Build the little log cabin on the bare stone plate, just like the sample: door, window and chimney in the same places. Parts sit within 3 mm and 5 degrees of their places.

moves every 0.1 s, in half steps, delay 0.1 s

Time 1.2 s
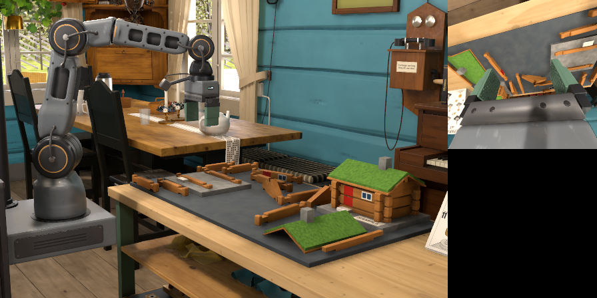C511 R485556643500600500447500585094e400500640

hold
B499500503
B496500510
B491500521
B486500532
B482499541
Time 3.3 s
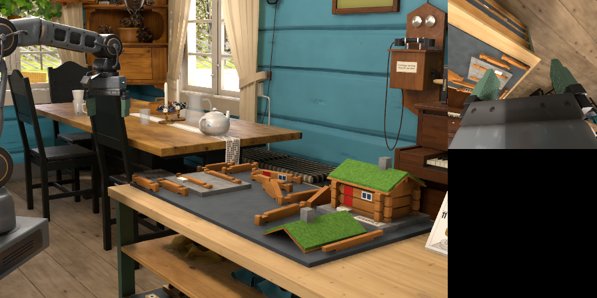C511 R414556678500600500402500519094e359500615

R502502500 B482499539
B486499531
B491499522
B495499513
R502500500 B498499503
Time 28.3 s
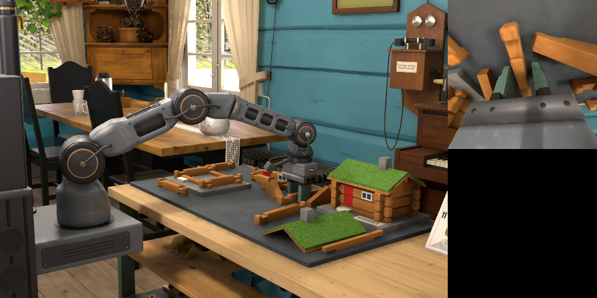C511 R555616667500600500445500584034e476545645

R500500500
hold
hold
hold
hold
hold
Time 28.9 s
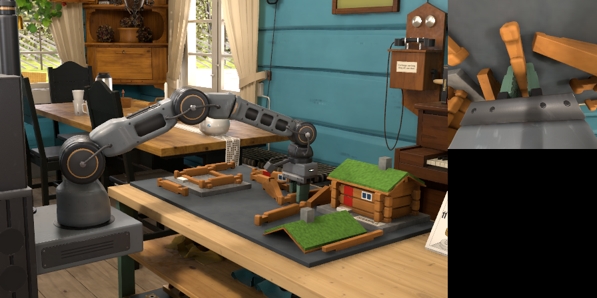C511 R555616667500600500445500584018e476545645

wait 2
R500466500
R498434504500498500500
R484422516500486500500
R467434531500472500500
R449452549500456500500
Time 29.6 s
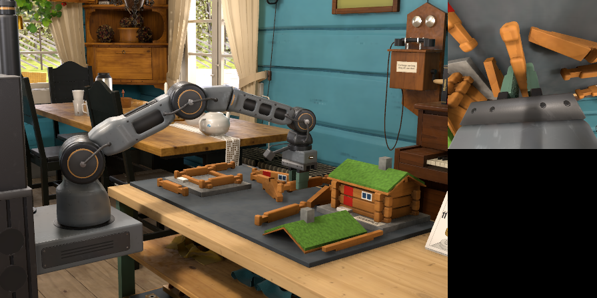C511 R555607667500600500443500582017e474540645

R434470562500444500500
R430482566500440500500
R430488566500440502500
R430496566500440502500
R430500566500440500500
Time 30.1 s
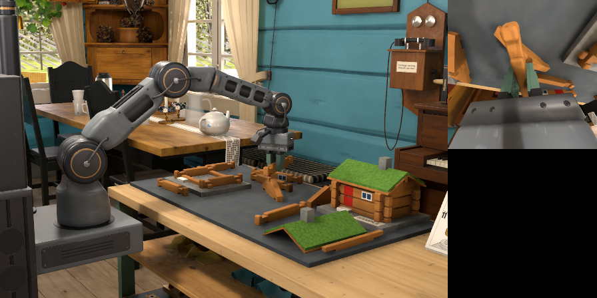C511 R537597684501600500410501543017e462527650

R430502564500440500500
R430502564500440500500
R430502566500440500500
R430502566500440502500
R430504564500442502500
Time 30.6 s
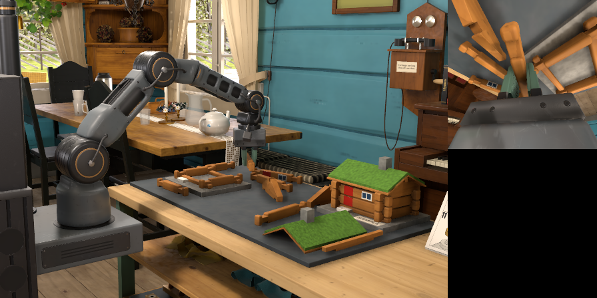C511 R520597701501600500400501492017e452521657

R432506562500444500500
R449520549502456500500
R467534531502472500500
R486528514500486502500
R496510504
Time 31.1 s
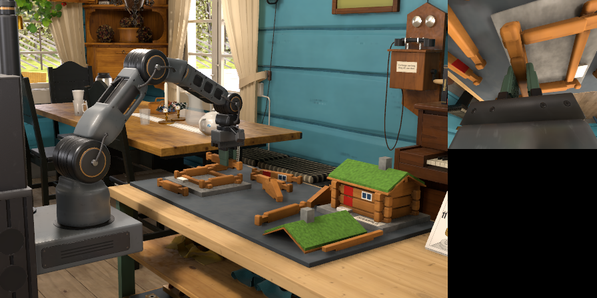C511 R503602717501600500417501445017e446520663

hold
hold
R500506500
R500514498
R500518498
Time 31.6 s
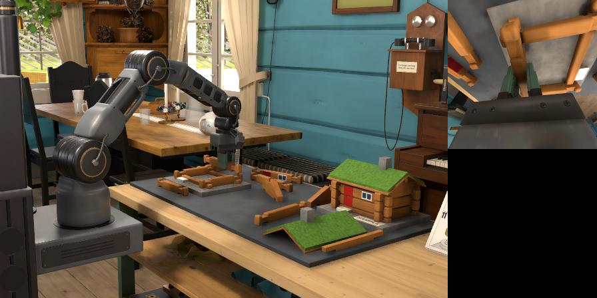C511 R502604718500600500418500443017e447521663

R500516500
R500514500
R500514500
hold
hold
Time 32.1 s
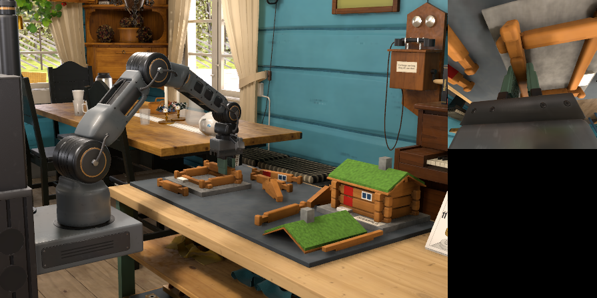C511 R503608717500600500418500443017e448522664

hold
R500500500500500500517
hold
hold
hold
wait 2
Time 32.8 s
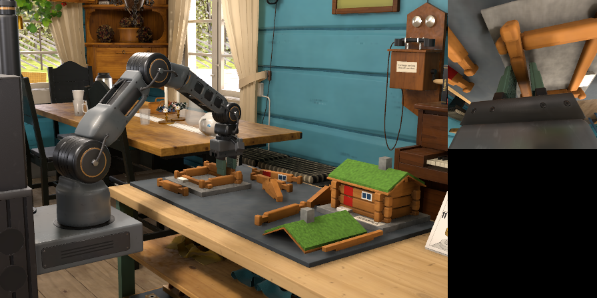C511 R503608717500600500418500443031e448522664

R500482500
R502450498
R509438478500510500500
R517454444500524500500
R526478419500534500500
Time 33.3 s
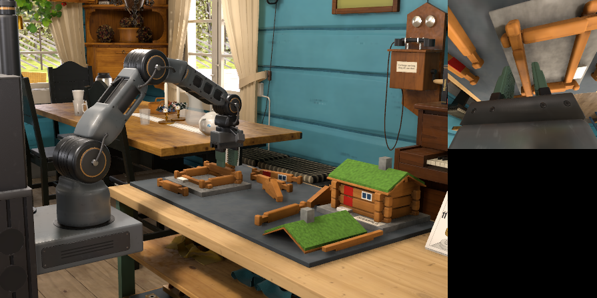C511 R503600716500600500416500445034e446519662

R530494403500540500500
R532504399500544500500
R533506397500544500500
R535508397500544500500
R533510397498544500500
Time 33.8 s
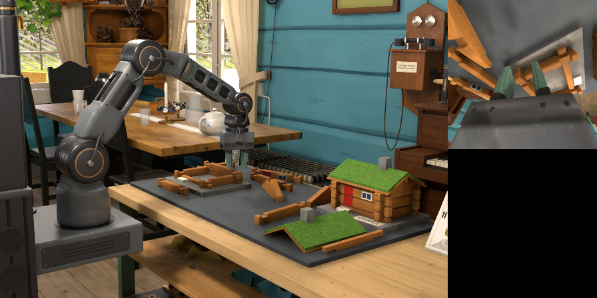C511 R511598690500600500402500480034e446513649

R533512397498542500500
R533510397500542500500
R535510397500544500500
R535512397500544500500
R532512399498542500500
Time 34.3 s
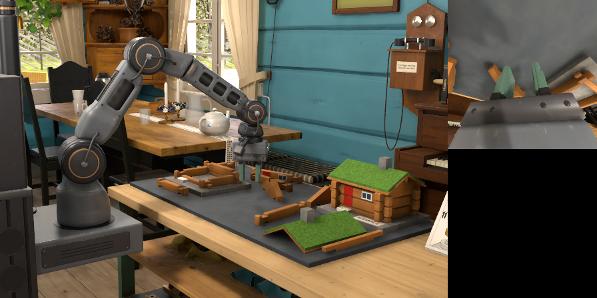C511 R520601661500600501402500522034e449512638

R533510397498542500500
R533510397498544500500
R532512399500544498500
R530510407500540498500
R526508425498532500500
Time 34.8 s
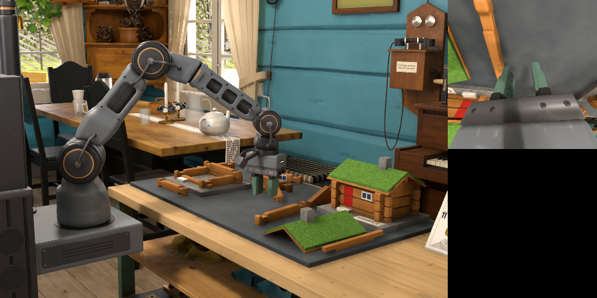C511 R529604633501600500420500559034e454515628

R517506450498522500500
R507504478
hold
hold
hold
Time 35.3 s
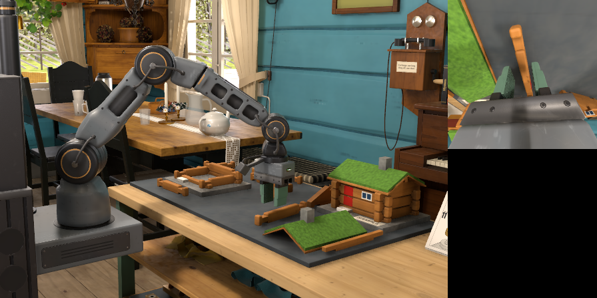C511 R533606621501600500431501572034e457517624

R504522504
R508544508
R508550510
R506540508
R504524504
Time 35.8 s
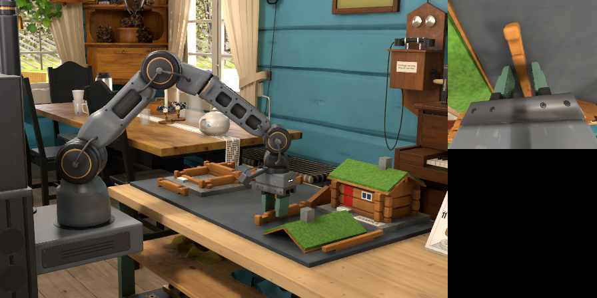C511 R534613622501600500431501572034e461520624

R502508502
hold
R500498500500500500466
hold
hold
hold
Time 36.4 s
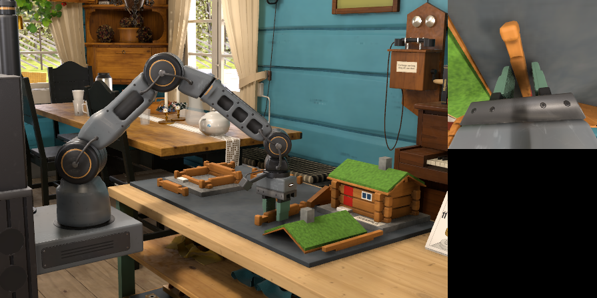C511 R535616623501600500431501572034e462521625

hold
hold
hold
hold
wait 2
R494470510500494500500
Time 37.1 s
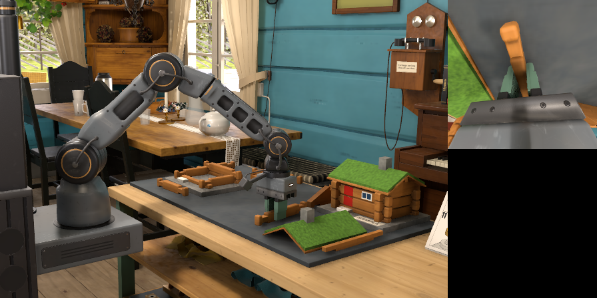C511 R535616623501600500431501572017e462521624

R483444524500488500500
R467444547500476500500
R452460567500466500500
R444468579500460500500
R442474583500458502500
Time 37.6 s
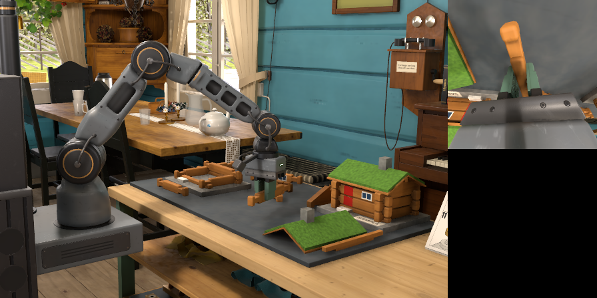C511 R526604635501600500417501556017e454514628

R442482583500458502500
R442488583502458502500
R442490583502456500500
R442492583500456500500
R442494583500458502500
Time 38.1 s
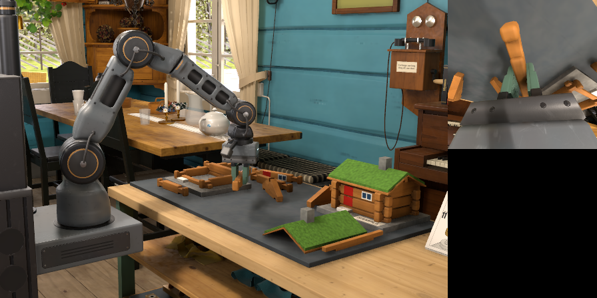C511 R511600658501600500402501518017e442508635

R442496585500458502500
R442498585502456500500
R442500585502456500500
R442498583500456500500
R442496583500458502500
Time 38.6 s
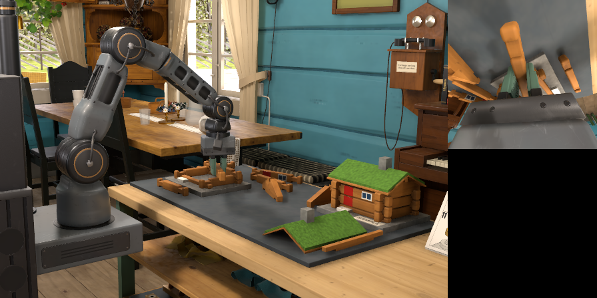C511 R495599681501600500403501477017e434505641

R442494583502458502500
R446498581502458500500
R458514563500468500500
R473530539500480500500
R488526518
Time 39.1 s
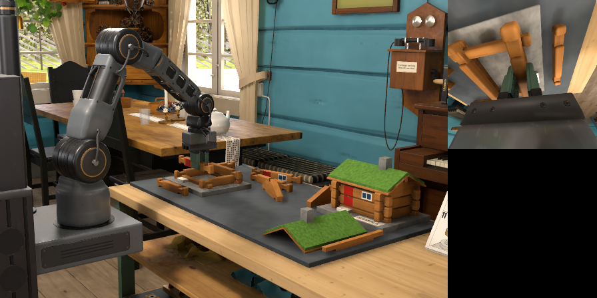C511 R481601701501600500416501445017e430506648

hold
hold
hold
hold
R500508500
R500516500
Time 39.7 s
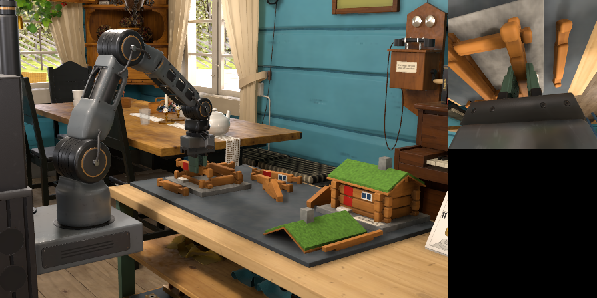C511 R480603702501600500418501443017e431507650

R500518500
R500514500
R500514500
R500514500
hold
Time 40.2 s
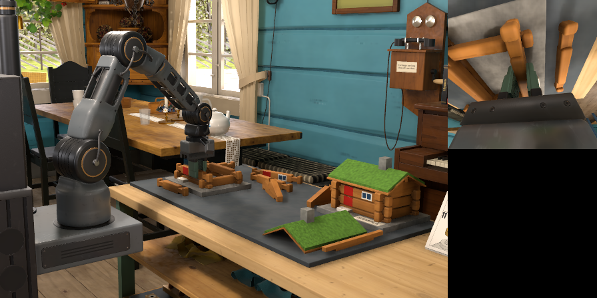C511 R480607702501600500418501443017e433508652

R500502498
hold
R500500500
R500500500500498500514
hold
hold
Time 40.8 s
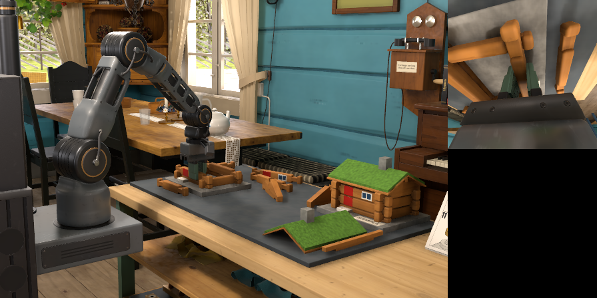C511 R480608702501600500418501443017e433508652

hold
hold
hold
R500496500
R500472500
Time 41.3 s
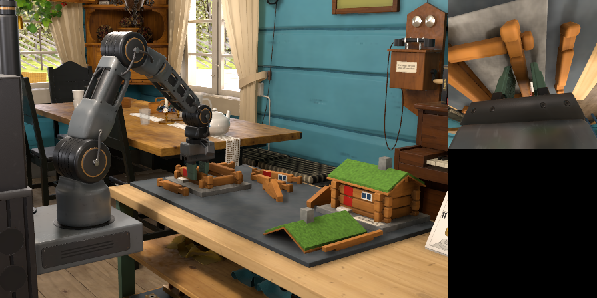C511 R480608702501600500418501443031e433508652

R496448498
R478446487
R459460477500498500500
R443496469500496500500
R437526464500494502500
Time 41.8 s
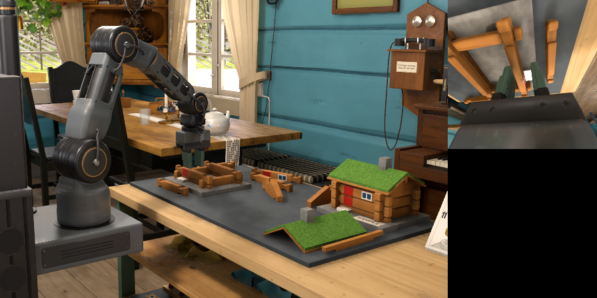C511 R475598699501600500418501442031e426504646

R447538471
R460534479500496500500
R478522487
hold
R500500500
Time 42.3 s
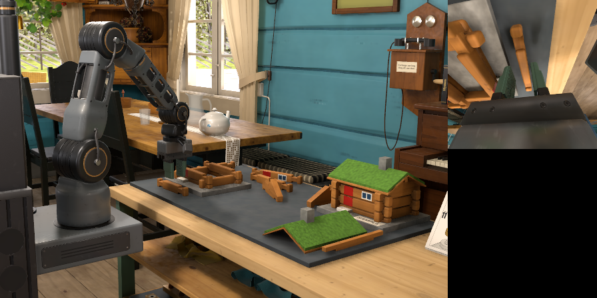C511 R463606692501600501421501439031e421502641

hold
R500504502
R496524504
R494544508
R494548508
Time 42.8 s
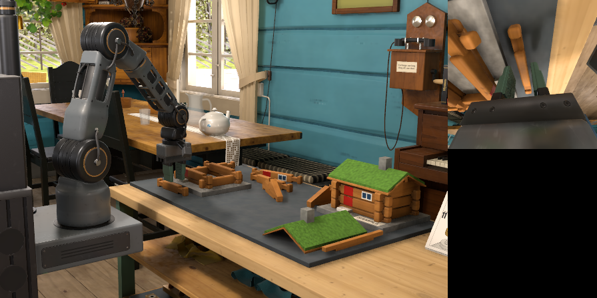C511 R462609693501600500421501439031e422503643

R494538508
R496522504
hold
hold
R500498500500500500469
R500500500
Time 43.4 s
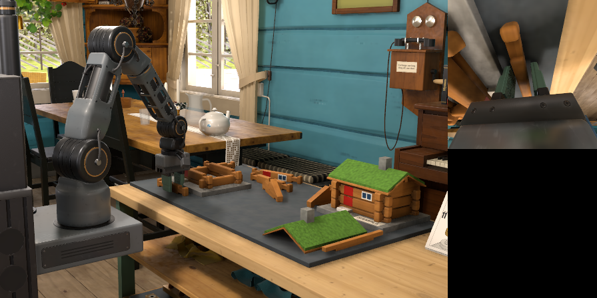C511 R461616694501600500421501439031e425505648

hold
hold
hold
hold
hold
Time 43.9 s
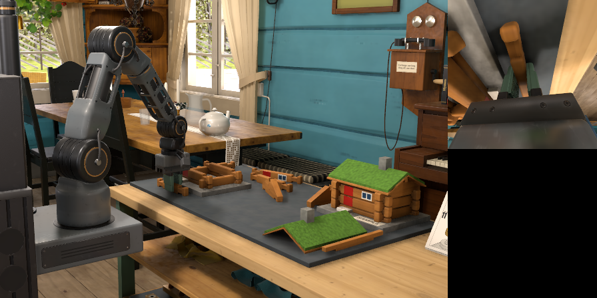C511 R461616694501600500421501439017e425505648

hold
R502468500500502500500
R506436500500508500500
R518424502500524500500
R534430505500542500500
R544444507500552500500
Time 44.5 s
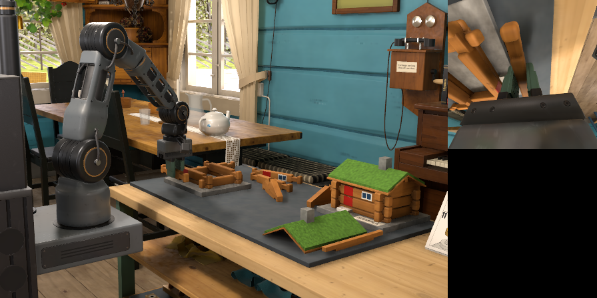C511 R464603695501600501414501450017e422502643

R544460505500556500500
R544482505500558500500
R546494507500558500500
R546500507500556500500
R546500505500556500500
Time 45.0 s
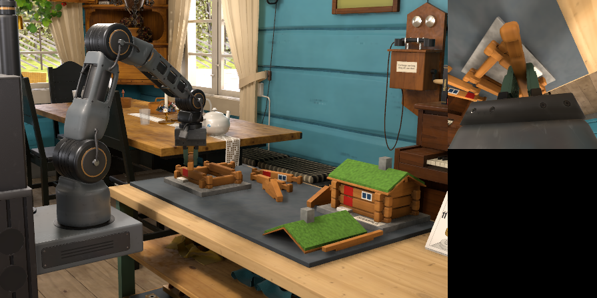C511 R476596696501600500400501502017e425503643

R544500505500558500500
R544500505500558500500
R544500505500558500500
R546500505500556498500
R546498505500556498500
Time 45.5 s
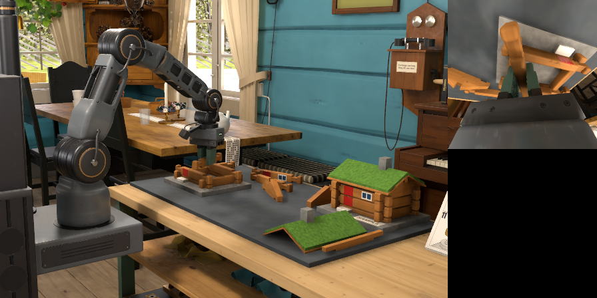C511 R489596697500600500416500554017e432506647

R542496505500556500500
R534512505500544500500
R522528503500528500500
R510522502500514500500
R502508500
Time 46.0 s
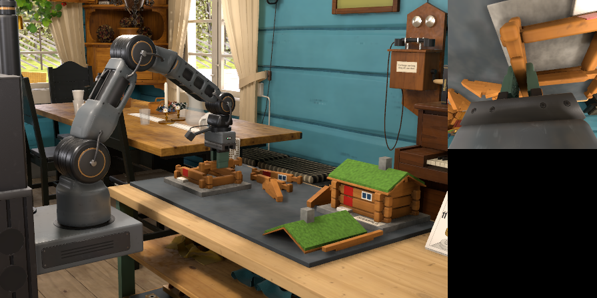C511 R498599699500600500443500582017e439510651

hold
hold
R500506500
R500514500
R500518500
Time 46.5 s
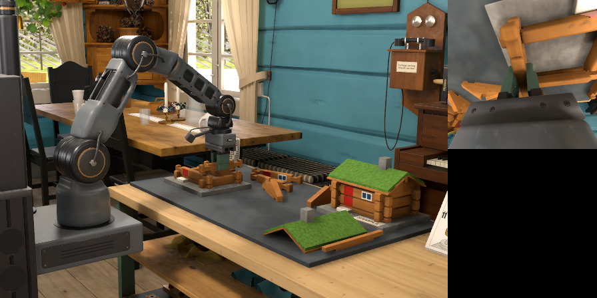C511 R498601699500600500443500582017e440511651

R498516498
R500514498
R500514500
hold
R500502500
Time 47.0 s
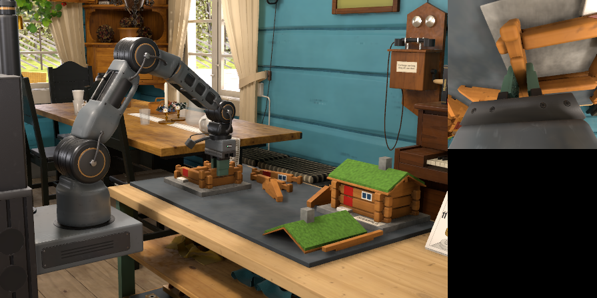C511 R498605699500600500443500582017e441512652

R500500500
hold
R500500500500500500517
hold
hold
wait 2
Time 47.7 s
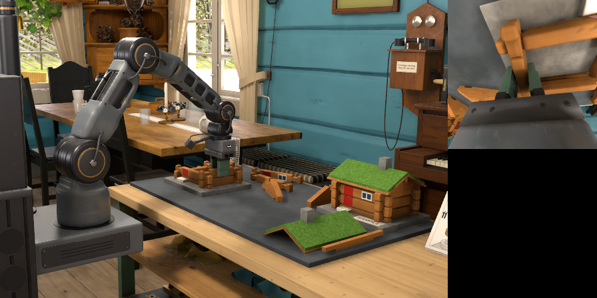C511 R498605699500600500443500582027e441512653

hold
R500494500
R500468502
R500440510
R495444538502500498500
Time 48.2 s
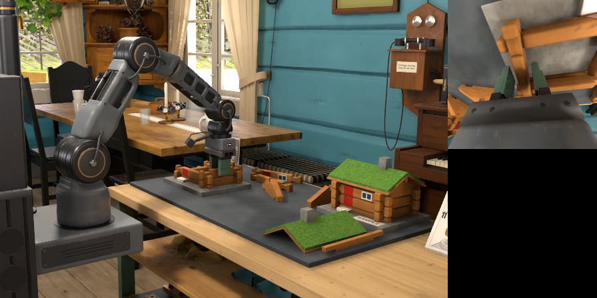C511 R497604699500600500443500582034e440511652

R492466570504500496500
R490490594504500494500
R488504602504500492500
R487510606504498492500
R487510606506498492500
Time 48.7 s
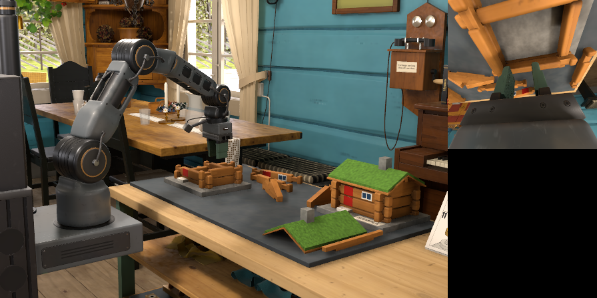C511 R495594718505600503443500582034e439514659

R487512606506500492500
R487514606506500492500
R489522604506500494500
R490530600506500494500
R490536590506498494500
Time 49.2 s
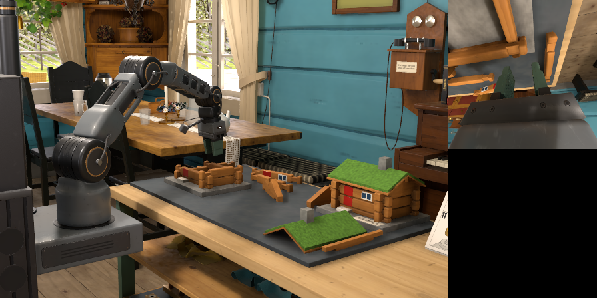C511 R492598746511599507443500582034e441527675

R490536574504498494500
R495524542504500496500
hold
hold
hold
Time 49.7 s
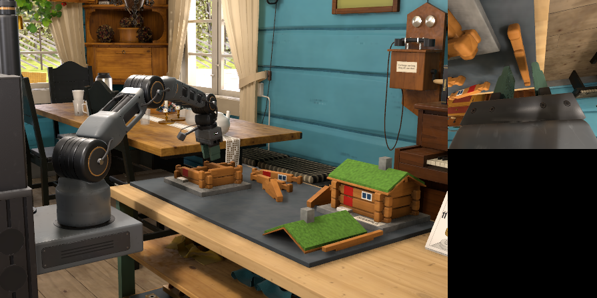C511 R490605762515598510443500582034e442539685

R508518504
R514534508
R514538510
R510530508
R510526506
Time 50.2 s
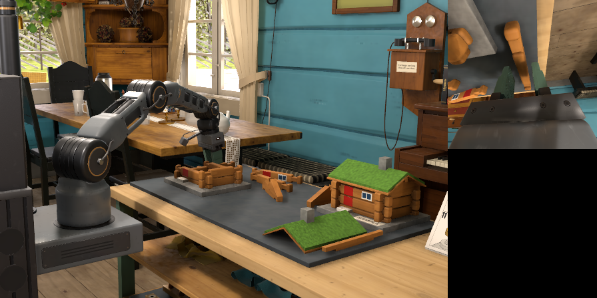C511 R492609763515598510443500582034e443544687

R510524504
R506516502
hold
hold
R500498500500500500466
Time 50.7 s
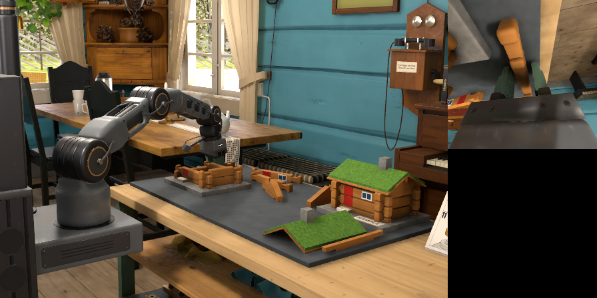C511 R494615765515598511443500582034e445548688

hold
hold
hold
hold
hold
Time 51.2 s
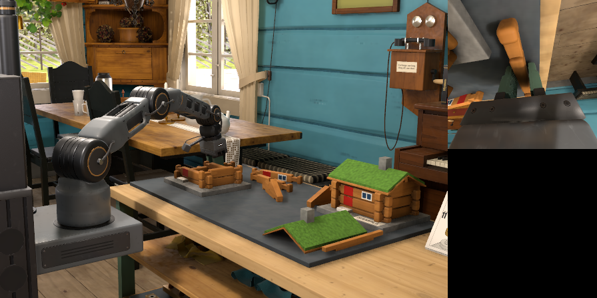C511 R494615765515598511443500582019e445548688

hold
hold
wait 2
R496468492
R490434480
R479420457
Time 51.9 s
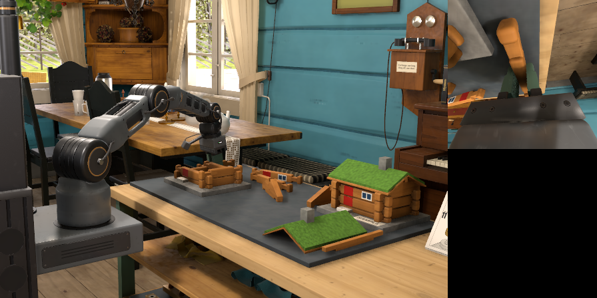C511 R494610764515598511443500582017e444546687

R470430437
R464444423
R460460413
R456478407498502500500
R454492409
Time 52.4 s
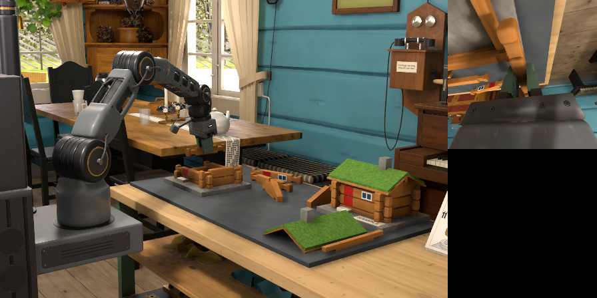C511 R484595744515598511443500582017e436522672

R464514427
R475528449
R489524476
R496508492
hold
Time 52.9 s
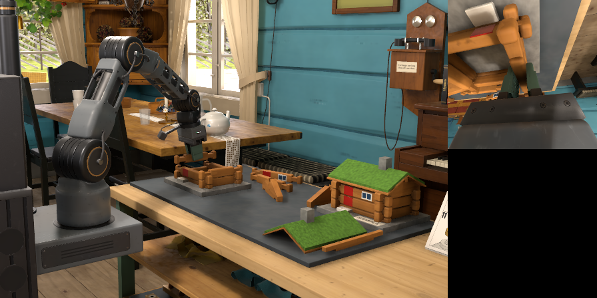C511 R477599730515598510443500582017e430511661

hold
R500508500
R500516500
R500518500
R498516500
R500514500
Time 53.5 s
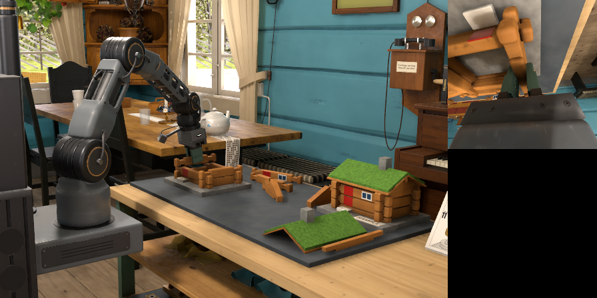C511 R477602730515598510443500582017e430512662

R500512500
R500508500
hold
hold
R500500500500500500517
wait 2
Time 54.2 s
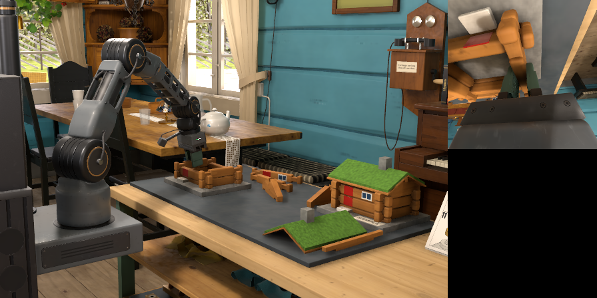C511 R477604730515598510443500582017e431513663

hold
hold
hold
hold
hold
R500484500
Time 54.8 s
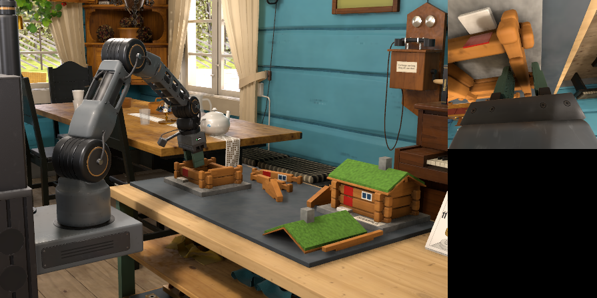C511 R477604730515598510443500582034e431513663

R502454500
R514442498500510500500
R534454493498528502500
R554476489498542506500
R564494486498550506500
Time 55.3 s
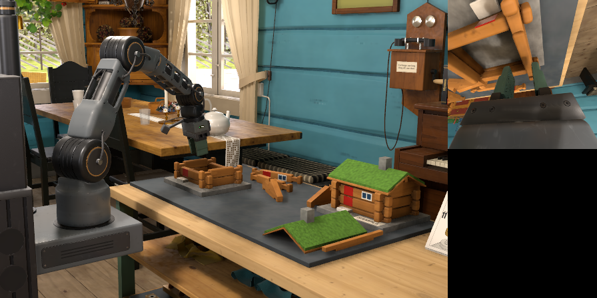C511 R480594729515598508451500587034e431511660

R568502486498554506500
R568504486498554506500
R568504486500556506500
R568504486500556504500
R568504488500554504500
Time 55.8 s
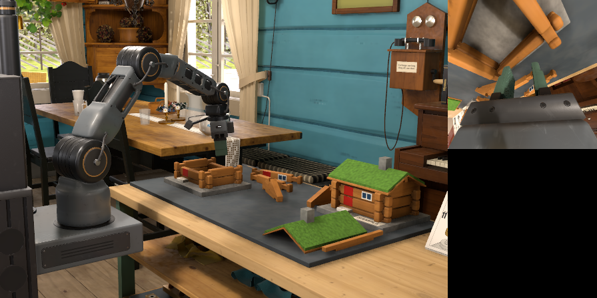C511 R501594725510599500505500600034e441518664

R568506488502554506500
R568510488504554506500
R568516488502554504500
R568526488502554504500
R570536488504556504500
